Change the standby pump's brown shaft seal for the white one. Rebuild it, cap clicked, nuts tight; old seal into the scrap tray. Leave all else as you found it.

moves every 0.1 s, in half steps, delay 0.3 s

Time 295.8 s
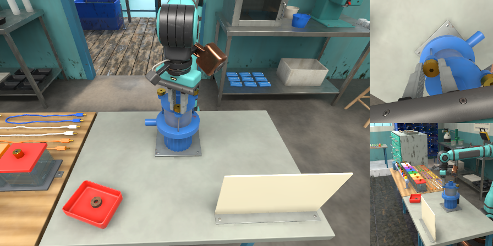C541 R496592369500600501416500555024

R499500502499654502500
R499500502499652502500
R499500502499652502500
R499500502499654502500
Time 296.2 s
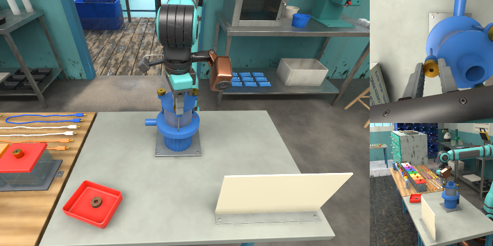C541 R496592369500600501483499599024

R499500502499654502500
R499500502499654502500
R499500502499654502500
R500500500499654502500
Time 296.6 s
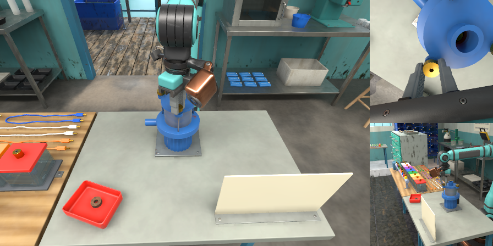C541 R496592369501600500561499579024

R500500500499654502500
R500500500499654502500
R500500500500654500500
R497500501500652500500
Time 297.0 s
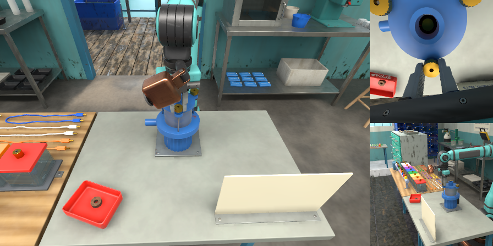C541 R496592369501600500600499508024

R497500501500652500500
R497500501502652501500
R497500501502654501500
R497500501502654501500
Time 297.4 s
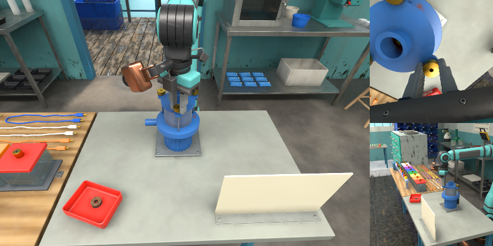C541 R496592369501600499573499432024

R497500501500654500500
R497500501500654500500
R497500501500654500500
R497500501500654500500
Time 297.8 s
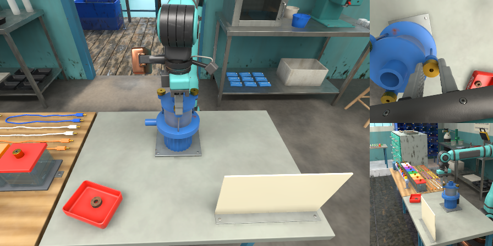C541 R496592369500600500499500400024

R497500503500654500500
R498500504500646500500
R498500504500608500500
R498500504500554500511
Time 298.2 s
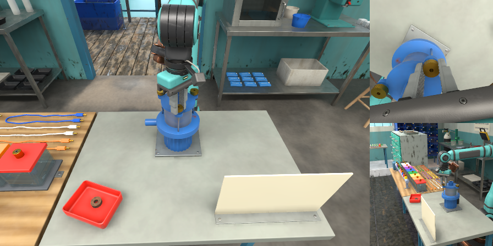C541 R496592369500600500425500434024

R498500504500482500500
R498500504500422500500
R499498502500382500500
R499498502500364500500
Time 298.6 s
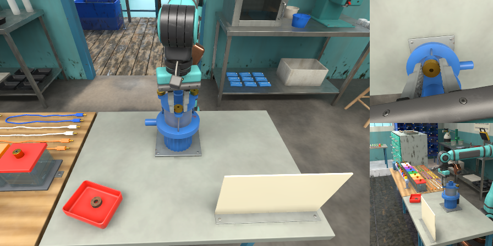C541 R496592369500600500402500482035

R500498500500358500500
R501498503500356500500
R501498503500356500500
R501498503500356500500
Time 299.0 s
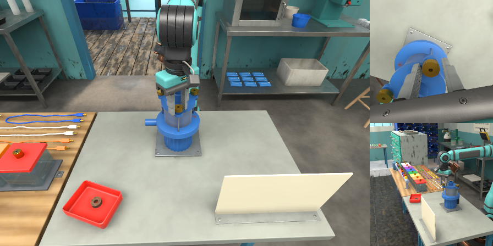C541 R496592369500600500429500430035

R499498502499358502500
R499498502499358502500
R499498502499358502500
R501498503500356500500
